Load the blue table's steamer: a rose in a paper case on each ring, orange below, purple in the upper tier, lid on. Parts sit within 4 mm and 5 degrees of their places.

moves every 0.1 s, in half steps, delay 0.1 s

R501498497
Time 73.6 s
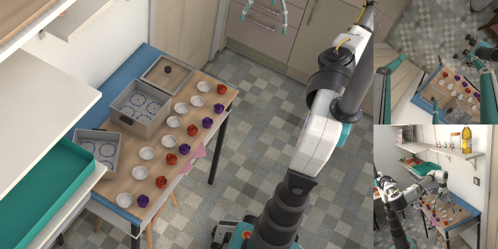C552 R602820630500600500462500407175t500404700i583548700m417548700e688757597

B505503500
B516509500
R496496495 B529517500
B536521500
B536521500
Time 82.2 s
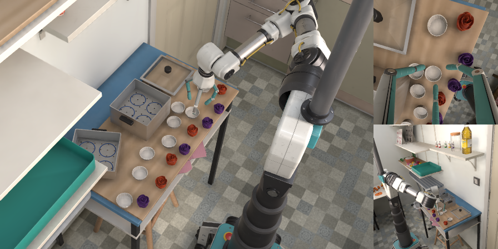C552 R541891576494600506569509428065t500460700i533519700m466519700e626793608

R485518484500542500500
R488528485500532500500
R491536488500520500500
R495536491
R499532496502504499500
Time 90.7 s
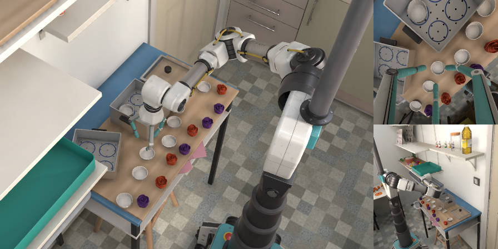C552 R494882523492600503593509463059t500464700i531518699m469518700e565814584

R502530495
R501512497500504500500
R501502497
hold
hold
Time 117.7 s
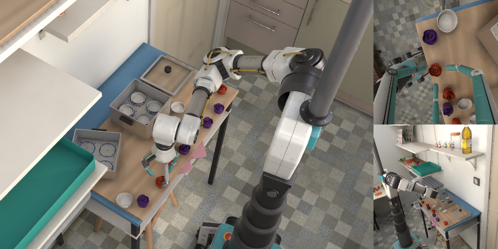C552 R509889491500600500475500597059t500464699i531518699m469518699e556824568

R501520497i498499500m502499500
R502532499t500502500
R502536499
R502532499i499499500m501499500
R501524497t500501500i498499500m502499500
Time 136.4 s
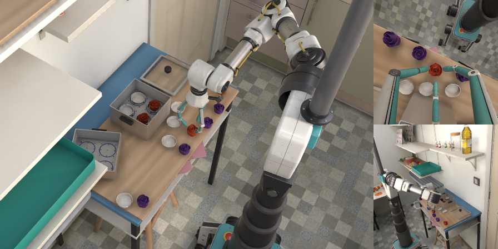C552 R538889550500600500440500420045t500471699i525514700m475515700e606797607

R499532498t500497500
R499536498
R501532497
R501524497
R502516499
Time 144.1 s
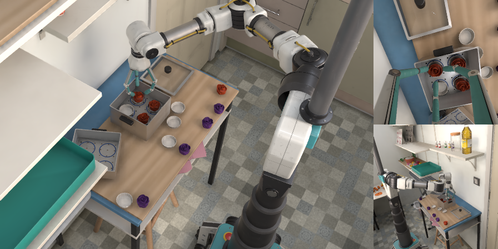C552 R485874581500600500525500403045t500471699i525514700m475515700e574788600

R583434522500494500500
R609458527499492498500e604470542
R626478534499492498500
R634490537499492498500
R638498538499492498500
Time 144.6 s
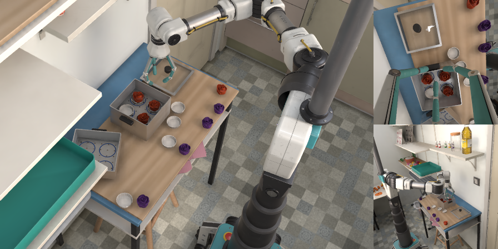C552 R503865587500600500530500405045t500471699i525514700m475515700e590783607

R638504538500492500500
R638514538500492500500
R638526536499492498500
R633540535499492498500
R626554534499492498500
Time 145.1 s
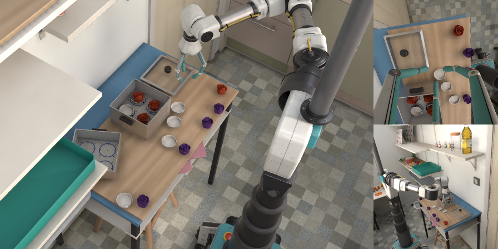C552 R532869595500600500535500406045t500471699i525514700m475515700e619779611

R623562532500492500500
R622568533500492500500
R619568532500494500500
R612566530500494500500
R593554525500494500500
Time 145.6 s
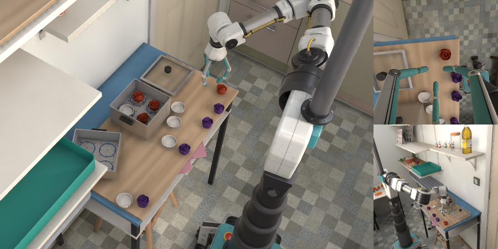C552 R557882602500600500540500409045t500471699i525514700m475515700e641775608

R571540518
R542522510
hold
hold
hold
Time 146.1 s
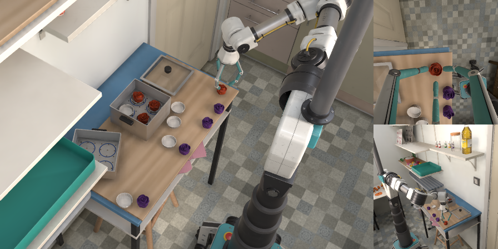C552 R569889606500600499543500410045t500471699i525514700m475515700e649772605

hold
R501508497t500497500i503502500m497502500
R501520497
R501530497
R500534496t500499500m499500500
R499532496
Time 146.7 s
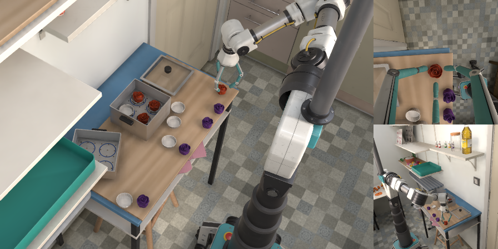C552 R569893606500600499542499409052t500468699i528516700m472516700e648773605

R501526497
R501516497
hold
hold
hold
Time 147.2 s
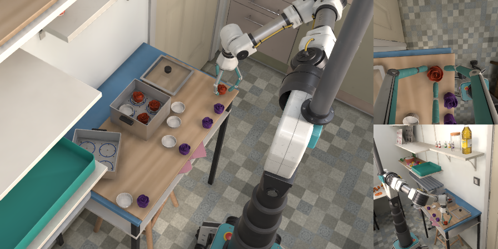C552 R569898606500600499542499409052t500468699i528516700m472516700e646775606

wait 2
Rt500505500i495497500m505497500
hold
Rt500505500i495497500m505497500
Rt500505500i495497500m505497500
Rt500505500i495497500m505497500
Rt500501500i498498499m502499499
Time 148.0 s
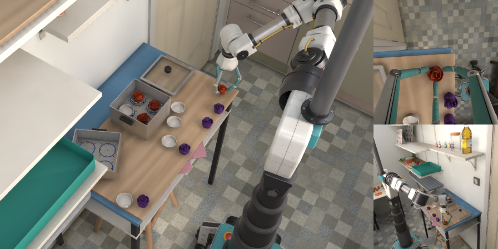C552 R569898606500600499542499409040t500473700i523514700m477513700e646775606

Rt500504499i493496498m506497498
hold
R501490497i494496498
R501478497
R491462493502494499500
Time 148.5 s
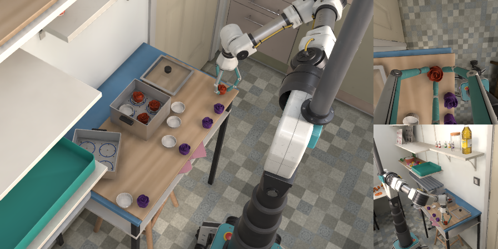C552 R569897606500600499542499409038t500474700i522513700m478513700e646775606

R473450485502484499500
R448442475500472500500
R422438463500462500500
R404436455500456500500
R394436450500454500500e422520519
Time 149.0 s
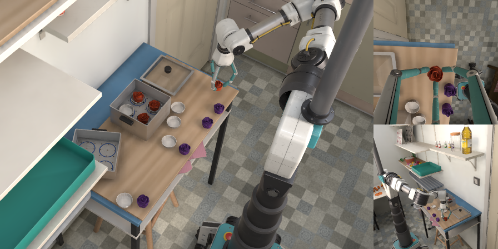C552 R562888603500600500554500416038t500474700i521512700m478512700e644775607

R391434449500452500500
R391434449500452500500
R391436449500452500500
R388438448500452500500
R388446448500454500500t500504499i496498499m505496499
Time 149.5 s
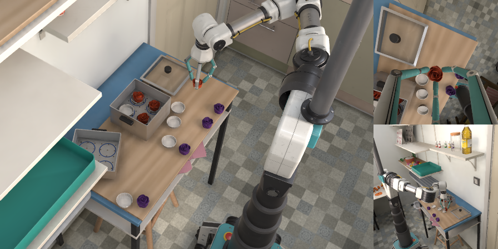C552 R539875593500600500579500439037t500474700i521512699m478512700e626779610

R390458447500456500500
R388472446501456502500
R385488445501454502500
R381498445501454502500e378514478
R378502443501452502500e375510470
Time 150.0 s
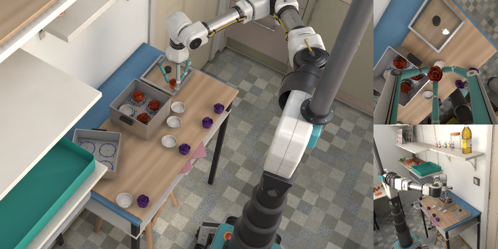C552 R515868582500600500595500468037t500474699i521513699m478512700e602782609

R377504442501452502500
R377504442501452502500
R380506443501454502500
R383506444501454502500
R396504452501460502500
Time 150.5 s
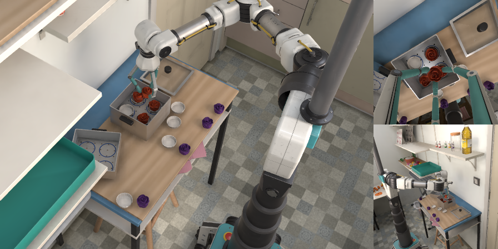C552 R489869571500600500600500502037t500474699i521513700m478511700e575785601

R419502462501468502500
R448500475501480502500
R473498485501488502500i496497499m505498498
hold
hold
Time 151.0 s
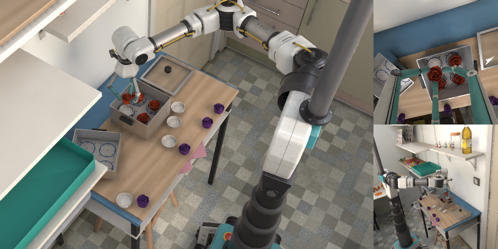C552 R473870564500600500597500524037t500474699i521513700m479511700e560786592

hold
hold
R501510497
R499526498
R499548498
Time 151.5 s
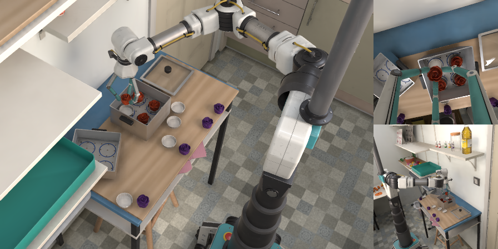C552 R473871564500600500597500525037t500474699i522512700m479512699e560786592

R499562498
R501564497
R501554497
R501538497
R501526497
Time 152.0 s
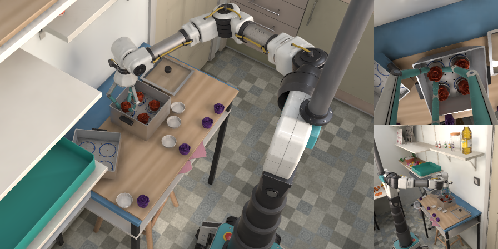C552 R472883564500600500597500525037t500475699i522512700m479511699e559792590

R501514497
hold
hold
hold
Rt500504499m504499499
hold
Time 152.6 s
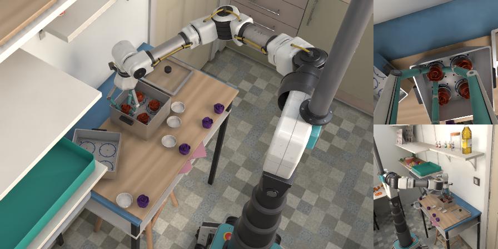C552 R472886564500600500597500524037t500475699i522512700m479512699e559794589

Rt500502500i498498500m502499500
Rt500499500i500499500m500499500
Ri501500500m499500500
Rt500498500i501501500m499500500
Rt500498500i502502500m498501500
Rt500497500
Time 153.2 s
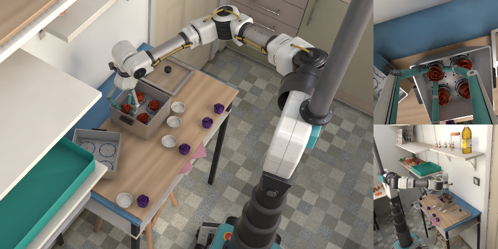C552 R472886564500600500597500524040t500473699i523513700m477512699e559794589

Rt500498500i502501500m498501500
hold
R501490497m499501500e496490501
R501480497
R504456499
R508430499
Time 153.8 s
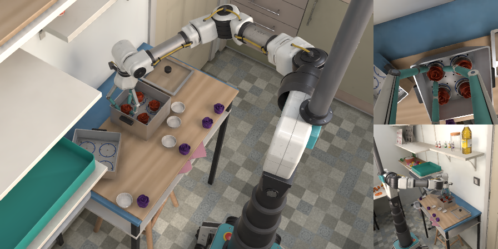C552 R472885564500600500597500524045t500470699i525514700m475514700e559793590

R513406501
R520396501
R522406502
R525434503
R527466503
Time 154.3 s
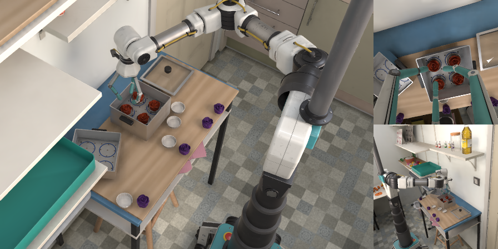C552 R475868565499600500597501524045t500470699i525514700m475514700e562785594

R529496504
R527508503
R520510501
hold
hold
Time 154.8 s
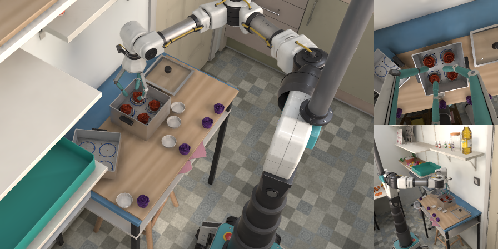C552 R480866566499600500597501524045t500470699i525514700m475514700e567784597

hold
hold
Rt500479501i517510501m483510501
R501498497t500476502i521512502m479512502
Rt500476501i521512501m479512501
Rt500476499i521512499m479512499
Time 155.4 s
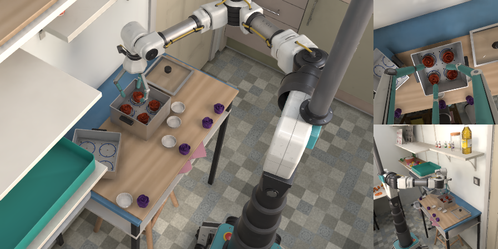C552 R480866566500600500597500524078t500453701i539522701m462522701e567784597

Rt500482498i521512498m479512498
Ri521512497m479512497
Ri520512496m481511497
Rt500499500i516509496m485509497
Ri512507497m489507498
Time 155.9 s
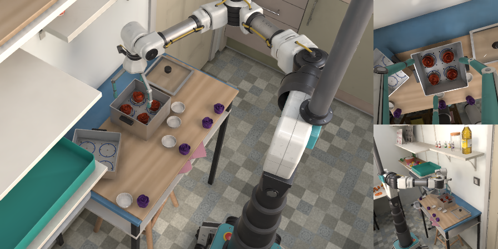C552 R480866566500600500597500524142t500429699i570540699m430540699e567784597

Ri509505498m491506498
Ri507504499m492505498
Ri506504499m492504498
Ri506504499m493504499
Ri506504499m494503499
